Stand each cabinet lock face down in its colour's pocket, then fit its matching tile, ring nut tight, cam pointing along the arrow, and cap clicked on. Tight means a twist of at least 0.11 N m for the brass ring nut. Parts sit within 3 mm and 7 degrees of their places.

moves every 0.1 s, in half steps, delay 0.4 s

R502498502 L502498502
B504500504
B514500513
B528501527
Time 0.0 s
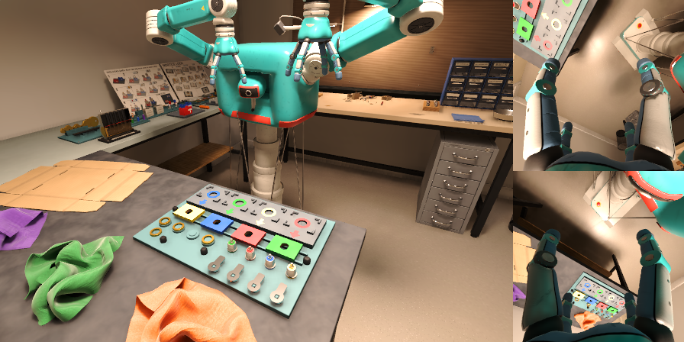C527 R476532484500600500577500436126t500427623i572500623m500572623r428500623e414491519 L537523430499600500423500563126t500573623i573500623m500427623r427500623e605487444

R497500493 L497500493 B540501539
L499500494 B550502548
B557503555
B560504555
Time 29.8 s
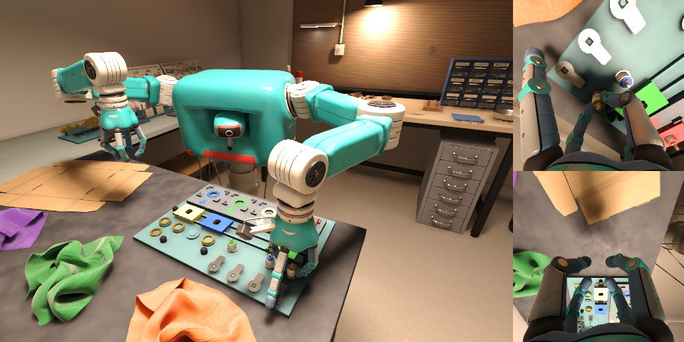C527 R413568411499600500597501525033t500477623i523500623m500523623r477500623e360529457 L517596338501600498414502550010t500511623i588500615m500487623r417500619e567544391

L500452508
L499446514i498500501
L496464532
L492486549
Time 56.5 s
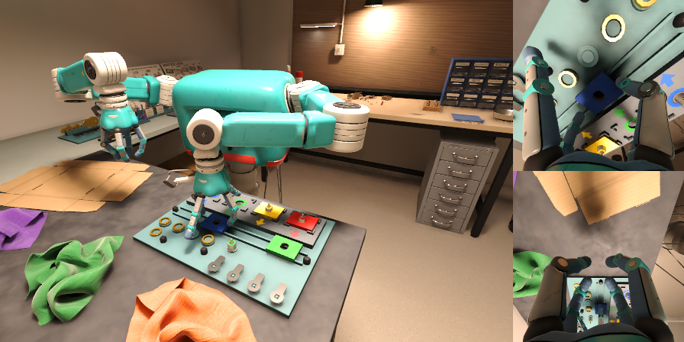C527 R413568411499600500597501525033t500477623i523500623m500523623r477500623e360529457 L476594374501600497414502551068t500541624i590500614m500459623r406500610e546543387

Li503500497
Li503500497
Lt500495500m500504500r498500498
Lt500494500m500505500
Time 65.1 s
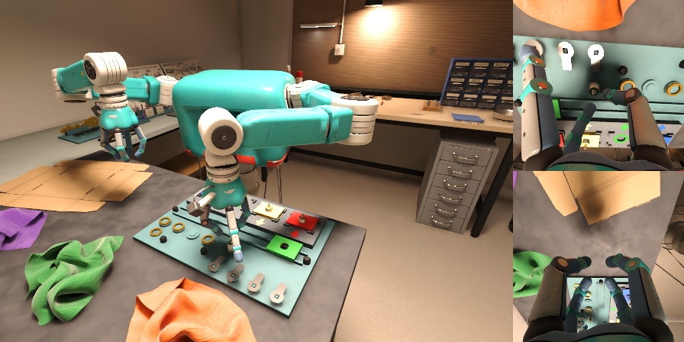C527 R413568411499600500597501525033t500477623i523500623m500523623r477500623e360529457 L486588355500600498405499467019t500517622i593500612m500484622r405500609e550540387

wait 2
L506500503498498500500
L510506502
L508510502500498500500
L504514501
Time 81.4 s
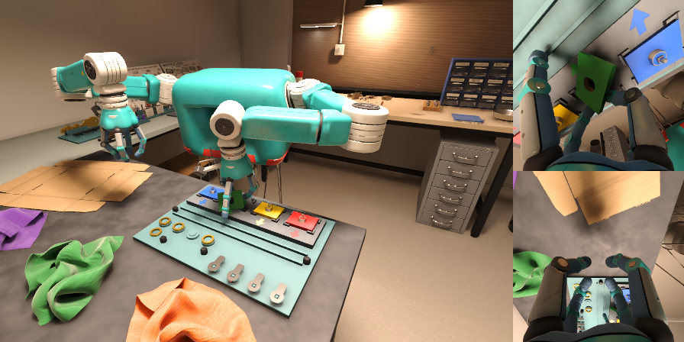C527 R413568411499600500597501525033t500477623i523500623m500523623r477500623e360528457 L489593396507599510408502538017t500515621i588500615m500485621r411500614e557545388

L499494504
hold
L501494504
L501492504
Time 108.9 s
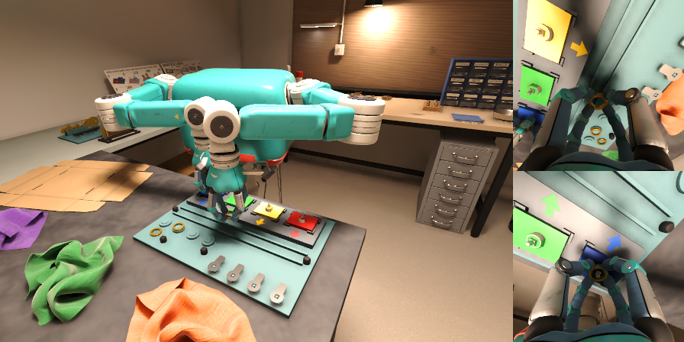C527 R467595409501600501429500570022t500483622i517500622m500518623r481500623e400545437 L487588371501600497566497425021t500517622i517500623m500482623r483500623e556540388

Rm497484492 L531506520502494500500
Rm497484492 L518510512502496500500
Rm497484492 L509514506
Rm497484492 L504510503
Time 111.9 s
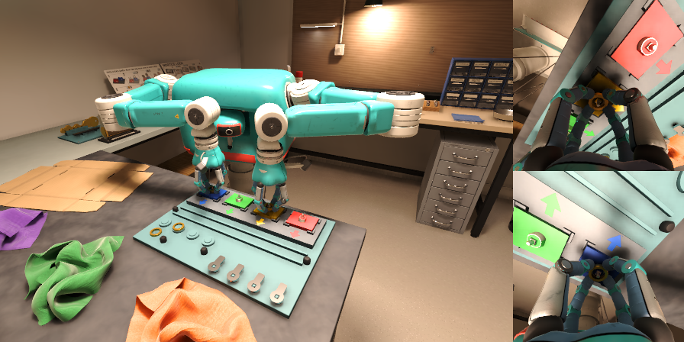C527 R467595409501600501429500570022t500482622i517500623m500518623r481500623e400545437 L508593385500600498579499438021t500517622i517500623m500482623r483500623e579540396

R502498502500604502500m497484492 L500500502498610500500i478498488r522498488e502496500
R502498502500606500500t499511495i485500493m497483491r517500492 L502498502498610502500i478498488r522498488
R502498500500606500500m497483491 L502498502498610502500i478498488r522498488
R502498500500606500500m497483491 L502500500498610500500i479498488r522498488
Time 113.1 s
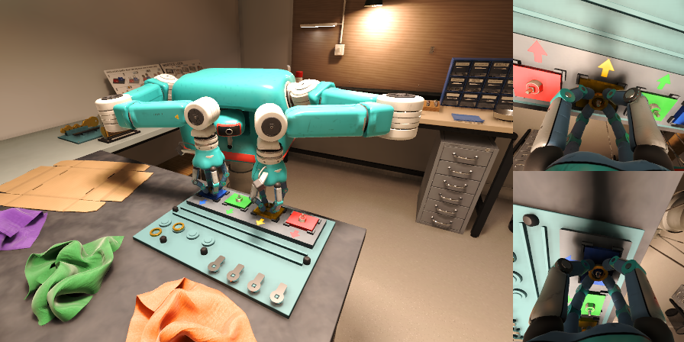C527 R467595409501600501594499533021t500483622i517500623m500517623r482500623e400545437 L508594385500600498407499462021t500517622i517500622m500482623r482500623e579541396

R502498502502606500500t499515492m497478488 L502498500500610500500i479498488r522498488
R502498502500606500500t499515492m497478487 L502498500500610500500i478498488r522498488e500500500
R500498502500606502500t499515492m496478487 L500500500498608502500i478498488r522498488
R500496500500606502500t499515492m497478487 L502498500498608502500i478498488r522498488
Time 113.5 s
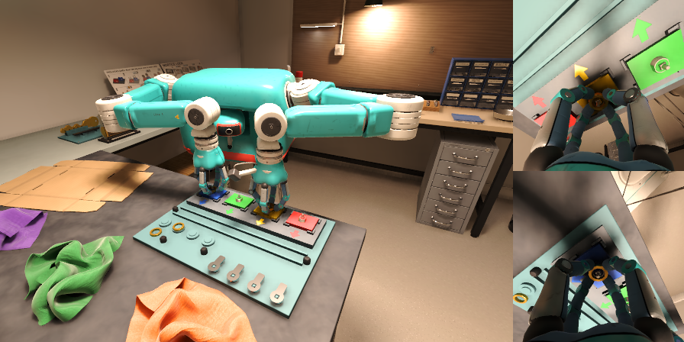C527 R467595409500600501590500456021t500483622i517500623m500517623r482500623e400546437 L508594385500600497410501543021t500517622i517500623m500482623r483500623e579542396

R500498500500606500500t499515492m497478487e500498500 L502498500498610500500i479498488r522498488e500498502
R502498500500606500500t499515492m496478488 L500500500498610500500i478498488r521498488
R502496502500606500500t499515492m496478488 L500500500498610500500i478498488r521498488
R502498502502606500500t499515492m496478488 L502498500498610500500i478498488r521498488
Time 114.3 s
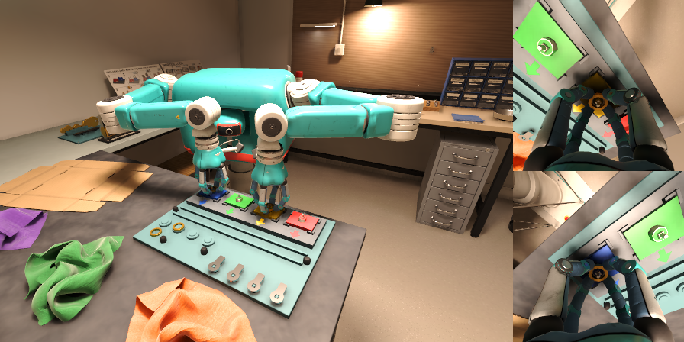C527 R467595409500600501453501412022t500483622i517500623m500518623r482500623e401547437 L508594385500600498550502586021t500517622i518500623m500482623r483500622e579542396

R502498500500600500500t500499500i501500500m500501500r499500500e498502500 L502500502500522500500t500503500i503500500m500497500r497500500
R500498502500562500500t500498500i502500500m500502500r498500500 L500498502500504500500r497500500
R500498502500522500500t500497500i503500500m500503500r497500500 Lt500502500i502500500m500498500
Lm500498500
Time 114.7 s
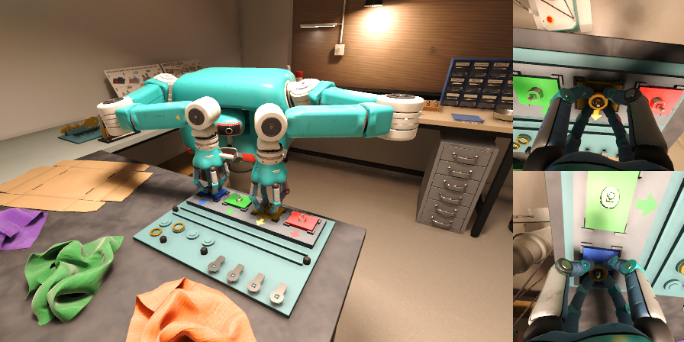C527 R467595409500600501404501472022t500483622i517500623m500518623r482500623e401548437 L508594385500600498596501528024t500519623i519500623m500481624r481500623e579542396

Lt500501500i501500500r499500500
R500496502500492500500i502500500m500501500 L502498502500492500500t500501500i501500500r499500500
R502496502500454500500t500499500i502500500m500501500r499500500 L502498500500454500500t500501500i501500500m500499500r499500500
R502496500500412500500t500498500i502500500m500501500 L500498500500412500500t500501500
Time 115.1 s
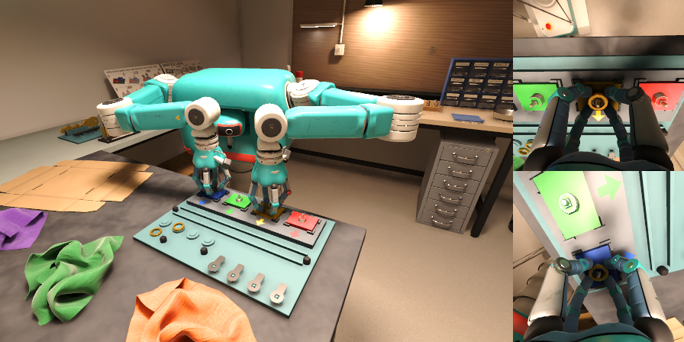C527 R467595409501600501401501510028t500480623i520500623m500521623r479500623e401548437 L508594385500600498597500524029t500521623i522500623m500478623r478500623e579542396

R502498500500394500500m500501500r499500500 L500498502502392500500
R500498502498390500500i501500500m500501500 L500496502502390500500
R500498502498388500500 L502496502502390500500r499500500
R500496502500388500500e496490501 L502498502500390500500
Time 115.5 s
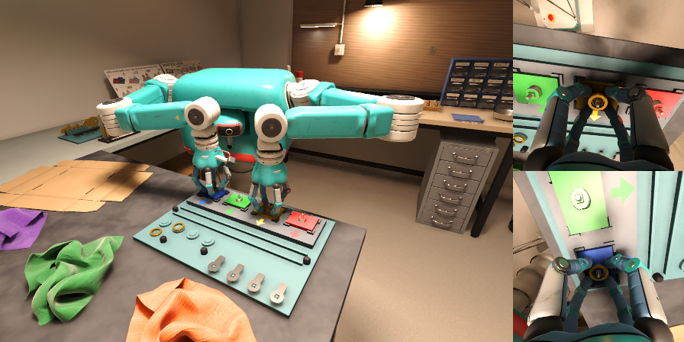C527 R468595409501600501401501486030t500479623i522500623m500522623r478500623e401548437 L508594385500600498589501546031t500522623i522500623m500477623r478500623e579542396

R502496502500390500500 L502498502500388500500
R500498500500390498500 L500496500502388500500e500494500
R500498500500390498500 L500496500502390500500
R500496502498390500500 L500496502502390500500
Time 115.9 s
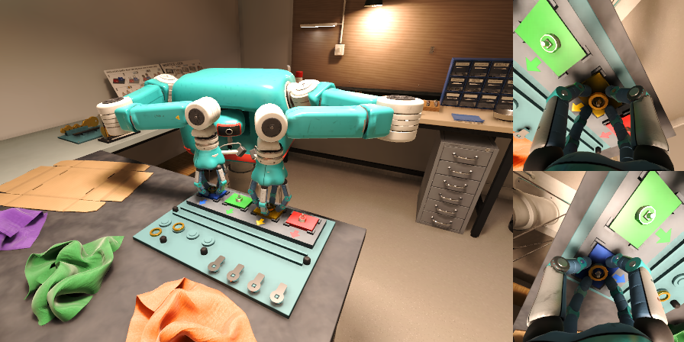C527 R467595409500600501444501417033t500477623i523500623m500523623r477500623e401548437 L508594385500600498526502597032t500523623i523500623m500477623r477500623e579543396

R502496502498388500500 L502498502500390500500
R502498502498388500500e500492500 L502498502500390500500
R502498500500390500500 L502498502502388500500
R500496502500390500500 L500496502502388500500
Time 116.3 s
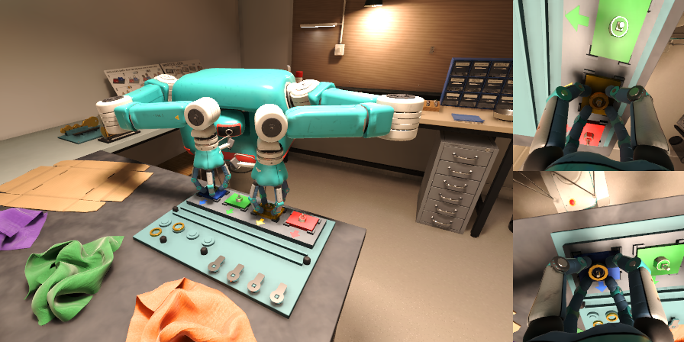C527 R467595409501600502523501403033t500477623i523500623m500523623r477500623e401547437 L508594385500600498445501584032t500523623i523500623m500477623r477500623e579542396

R500498502500390498500 L500496500502390500500
R500498502500390498500 L500496500502390500500
R502496502498390500500 L502498502502390500500e502492502
R502496502498388500500 L502498502502390498500
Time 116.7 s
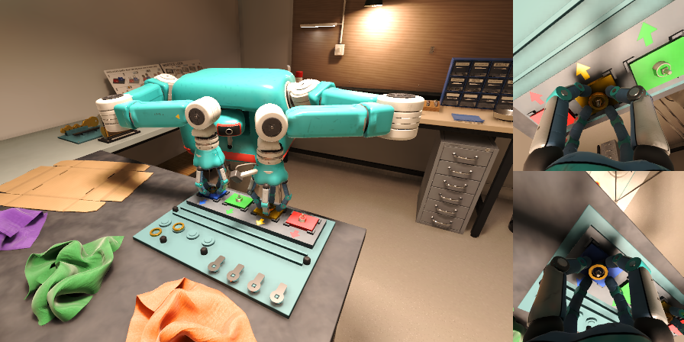C527 R467595409500600501588500452033t500477623i523500623m500523623r477500623e401545437 L508594385500600498401500516032t500523623i523500623m500477623r477500623e579541397

R502498502498388500500 L500498502500390498500
R500502500500390500500 L500500502500388500500
R500496500500390500500 L500496502502388500500
R502494502498390500500 L502496502502390500500
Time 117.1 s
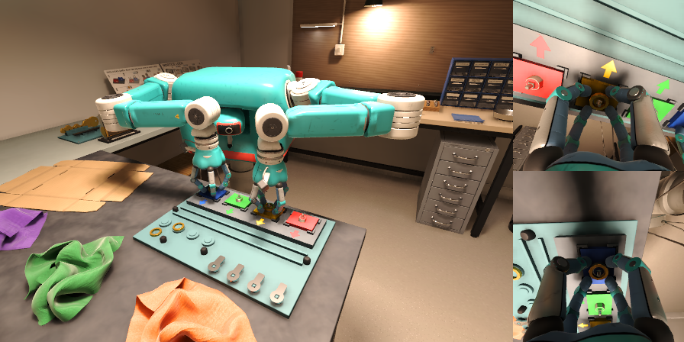C527 R467594409501600501595499533033t500477623i523500623m500523623r477500623e401545437 L508593385499600498422498438032t500523623i523500623m500477623r477500623e579541397

R502496502498388498500 L500496502502390500500
R500498502500388498500 L500498502502390500500e500492498
R500498502500390500500e498498498 L500498502502390500500
R500496502498390500500 L502496500500390500500
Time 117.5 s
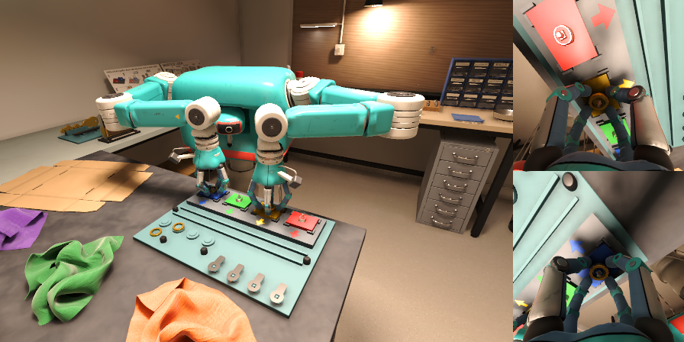C527 R467594409500600501539499592033t500477623i523500623m500523623r477500623e401545437 L508594385500600498494498400032t500523623i523500623m500477623r477500623e579541397

R502494500498390500500 L502496500500388500500t500501500
R500500502500396500500t500503500i496500500m500496500r504500500 L502498502502396498500t500497500i496500500m500504500r504500500
R500500500500436500500t500504500i495500500m500495500r505500500 L500498502502436500500t500496500i495500500m500505500
R500500500500478500500m500495500r505500500 L500500502500478500500m500505500r505500500
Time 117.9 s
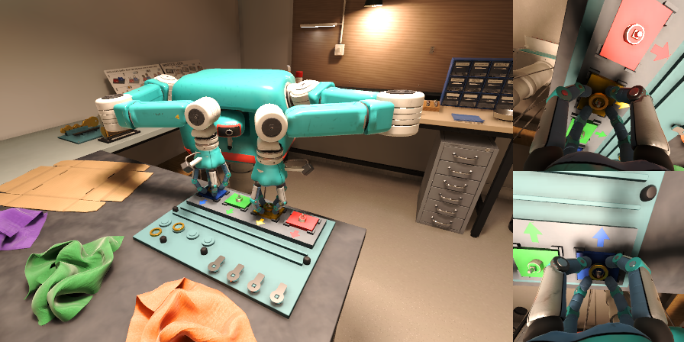C527 R467594409500600501458499591033t500477623i523500623m500523623r477500623e401545437 L508594385499600498570499428032t500522623i522500623m500477623r477500623e579540397

R502498502t500504500i495500500m500495500r506500500 L502498502500496500500t500496500i495500500m500505500r505500500
Rt500504501i499500500m500499500r501500500 Lt500496500i499500500m500501500r505500500
Rt500499500i498500499m500498499r502500499 L500498500t500498499i496500498m500505498r504500498
Rt500505497i489500495m500489495r511500495 Lt500492496i487500493m500514493r513500494
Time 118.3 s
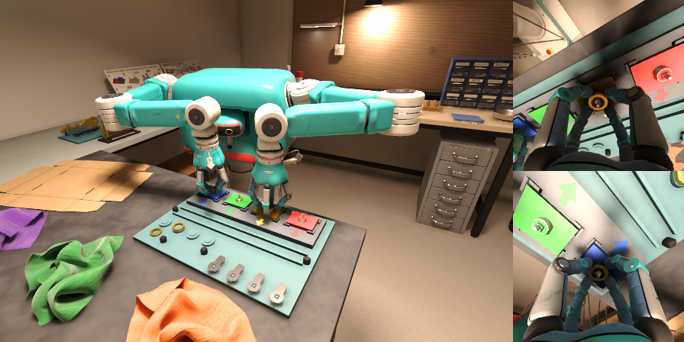C527 R467595409500600501414499551027t500480623i520500623m500520623r480500623e401545437 L508594385500600498598500480026t500520623i520500623m500480623r479500623e579539397

R500498502500508500500t500511493i481500490m500480490r520500490 L500498502500508500500t500487493i478500488m500522488r520500489
R500498502500546500500t500516492i477500487m500476487r524500487 L502498502498546500500t500485492i477500487m500523487r522500488
R502496500500588500500t500514492e500500500 L502496502498588500500r521500488
R502496500500606500500t500514493r523500487 L500496500498608500500
R500498502500610500500 L500496500498610500500i479500488
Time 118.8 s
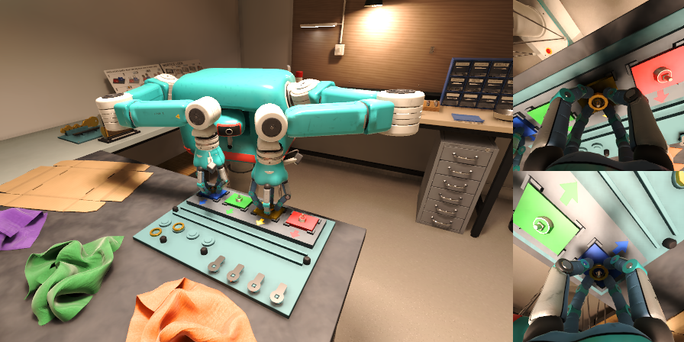C527 R467595409500600501414499551025t500481623i519500623m500519623r481500624e401545437 L508594385500600498598500481023t500518623i518500623m500481623r482500623e579539397

R500498502500610502500e500500500 L502496502498610500500
R502496500500610502500 L502498502498610500500
R502496500500612500500 L502498500500610500500
R500498502500612500500e496500501 L500498500500612500500
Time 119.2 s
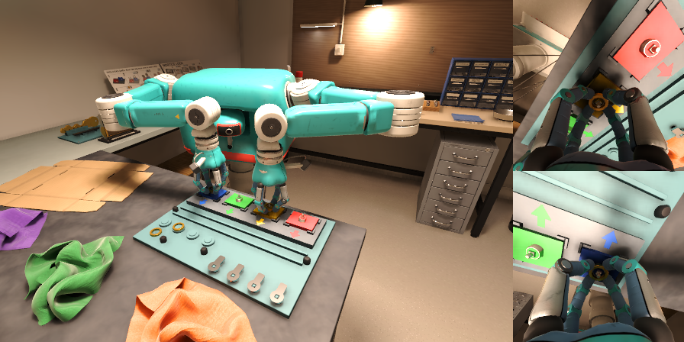C527 R467595409501600501453499588021t500483622i518500623m500517623r483500623e401545437 L508594385500600498574498432021t500517622i517500622m500482623r482500623e579540396

R500498502502610500500 L500496500498612502500
R502496502502610500500 L502496502498612502500e500498500
R502496502502612502500e504500499 L502496502498610500500
R500496500502612502500 L500496502498610500500
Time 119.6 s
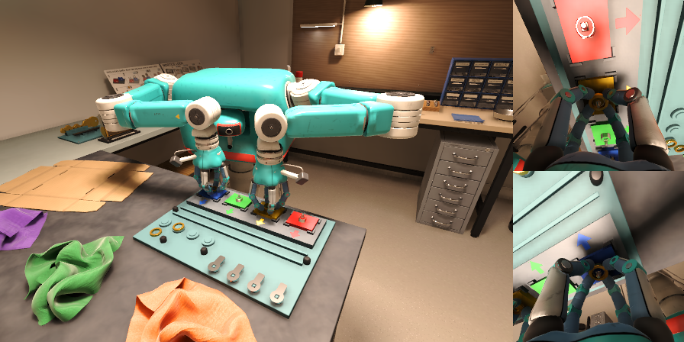C527 R467595409501600501534499594022t500483622i518500623m500517623r483500623e401545437 L508594385500600498500498400021t500517622i517500622m500482623r482500623e579541396

R502496502500610502500 L502498502498610502500
R500500502500610500500 L502500502498610500500
R500498500500610500500 L500496500498612500500
R502496502500610500500e500498500 L502496500498612500500
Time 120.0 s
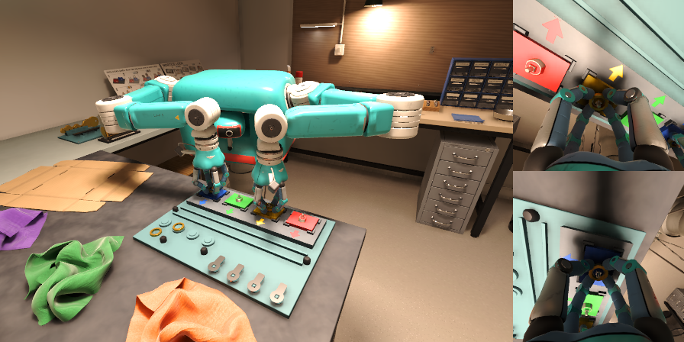C527 R467595409501600502593499538021t500482622i518500623m500517623r483500623e401546437 L508594385500600498426499433021t500517622i517500622m500483622r482500623e579540396

R502496502500610502500 L502496500498610500500
R502496502502612502500 L502498502498610500500
R502498502502612500500 L502498502498612500500
R502496502500610500500 L502496500498612500500
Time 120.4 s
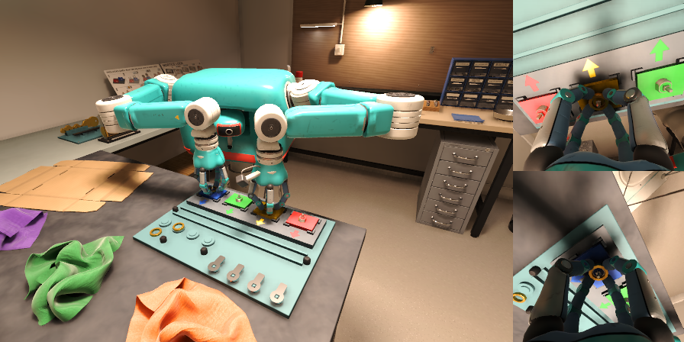C527 R467595409501600501590500457021t500482622i518500623m500517623r483500623e401546437 L508594385500600498401500510021t500517622i517500622m500483622r482500623e579541396

R502496502500610500500 L502496500500610500500e498498500
R502498502500610500500e502498498 L502498500500610500500
R502498502500610500500 L502498500498612500500
R502496500500612500500 L502496502498612502500
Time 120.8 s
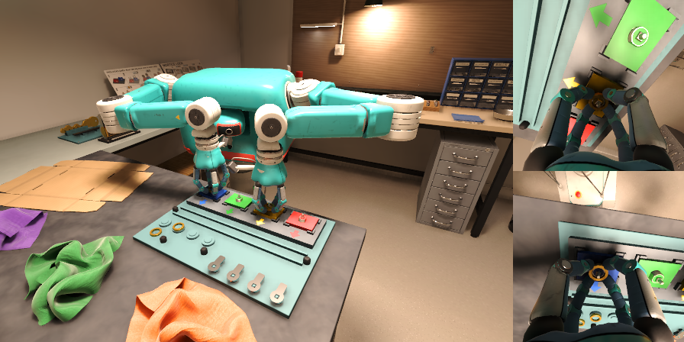C527 R467595409500600501528501404021t500482622i518500623m500517623r483500623e401547437 L508594385500600497441502581021t500517622i517500622m500483622r482500623e579542396

R502496500502612500500 L502496502498610500500
R502498500502610500500t500511495i483500492m500483492r517500491 L502498500498610500500t500489494i484500492m500516492r516500491
R502498502500610502500t500504499i494500498m500494498r506500498 L500498500498612500500t500496499i494500498m500506498r506500498e500496500
R502496502500604502500t500499500i501500500m500501500r499500500 L502496500498604500500t500501500i501500500m500499500r499500500
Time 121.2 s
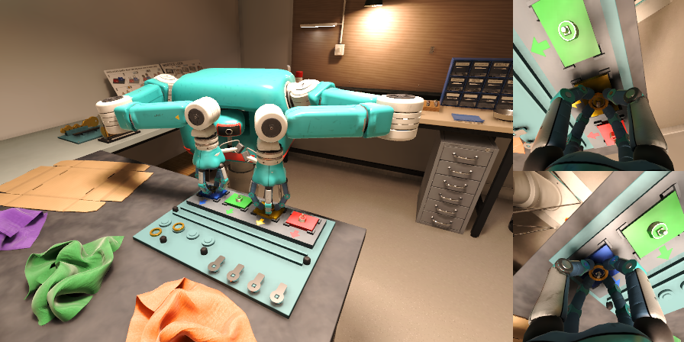C527 R467595409501600501448501414021t500482622i518500623m500517623r483500623e401547437 L508594385500600498520502598021t500517622i517500622m500483622r483500623e579542396

R502496500500564500500t500498500i502500500m500502500r498500500 L502496500498564500500t500502500i502500500m500498500r498500500
R500498500500524500500t500497499i503500499m500503499r497500499 L502498502500522500500t500503500i503500500m500497500r497500500
L500498502500504500500
Rt500498500i502500500 Lt500502500r498500500
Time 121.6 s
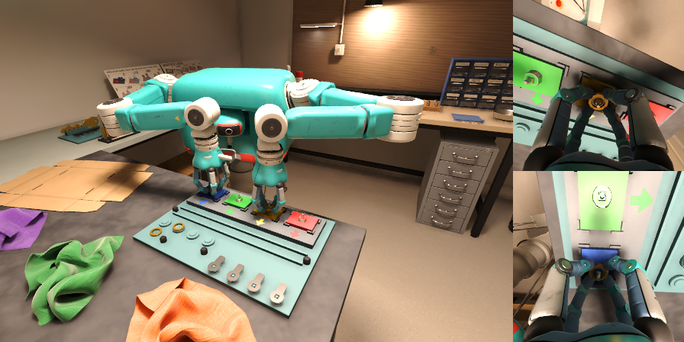C527 R467595409500600501402501481022t500482623i518500623m500518623r482500623e401548437 L508594385500600498586501551022t500518623i518500623m500482623r482500623e579542396

R500496502500492500500m500502500r498500500 L500496502500492500500
R500496502500452500500i502500501 L500496502500454500500
R502498502498412500500t500499500 L500496502502412500500m500499500r499500500
R502498502498394500500r499500500 L500498502502394500500t500501500i501500500r499500500
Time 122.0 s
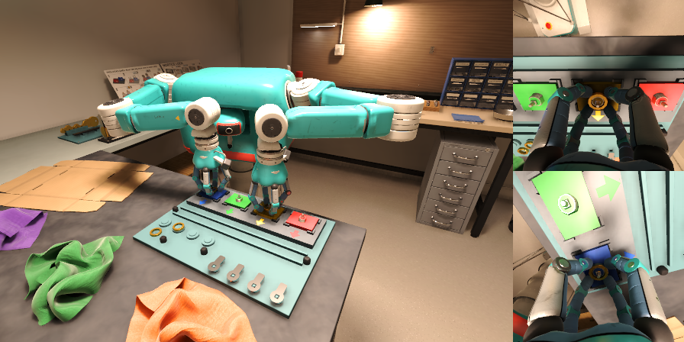C527 R467595409500600501401500510028t500479622i520500622m500521623r479500623e401549437 L508594385500600498597501524028t500520623i521500623m500479623r480500623e579542396

R500496500500390500500t500499501e500490498 L502498502502390500500m500499500r498500500
R500496500500390498500m500501500 L502496502500390500500m500499500
R500496502500390498500 L502496502500390500500i501500500e500496500
R502498502498388500500 L500496502502388500500
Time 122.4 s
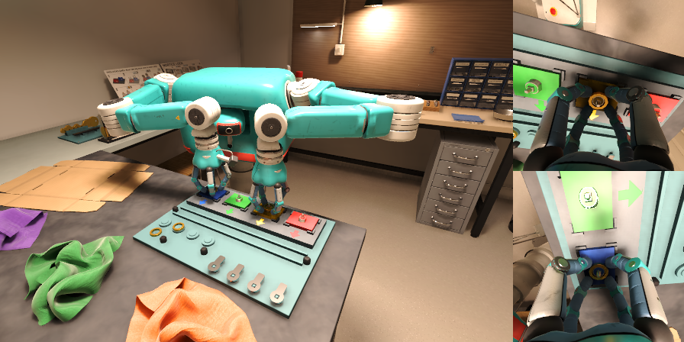C527 R468595409500600501403501476031t500478622i522500623m500522623r478500623e401548437 L508594385500600498583501555030t500522623i522500623m500478623r479500623e579542396

R502498502498388500500e500492500 L500498502502388500500
R502496502500390500500 L502496500500390500500t500501500
R500496502500390500500 L502498502502390500500
R500498502500388500500 L502498502502390500500
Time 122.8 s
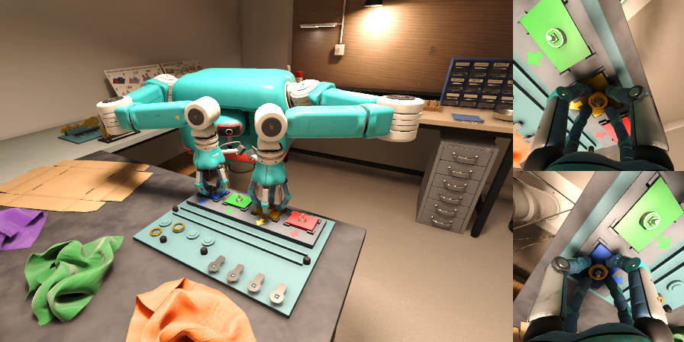C527 R467594409501600501452502412033t500477623i523500623m500523623r477500623e401547437 L508594385500600498516502599031t500523623i522500623m500477623r477500623e579542396

R500498500500390498500 L500496500502390500500
R500496502498390498500 L500496502500390500500
R502496502498388500500 L500498502500388500500
R502498502498390500500e502492500 L500498502502388500500e500492498
